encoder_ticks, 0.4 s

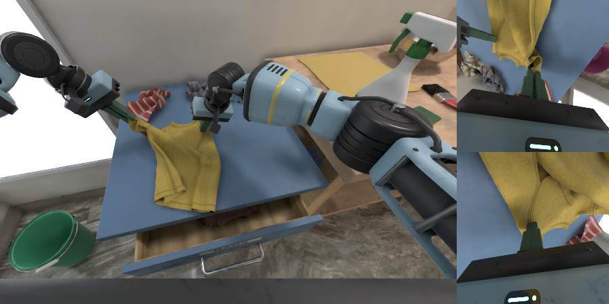R joints 112 2 -87 59 -95 62 -138, 636 84 153, 19 38 -90, -28 90 32, 0. L joints 116 57 -80 95 98 -72 52, 588 278 240, 23 -37 -90, -22 88 -42, 4. Torso joints 354. Base. Head 0 52. Camera 207 0 569, 62 0 -79, 0 -100 0
3327,2076,1053,2723,966,2759,476,0,3372,2700,1133,3126,3159,1233,2638,4,354,0,0,2048,2048,2639

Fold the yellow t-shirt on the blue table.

3317,2074,1049,2717,961,2750,472,0,3372,2700,1133,3126,3159,1233,2638,6,354,0,0,2048,2048,2638
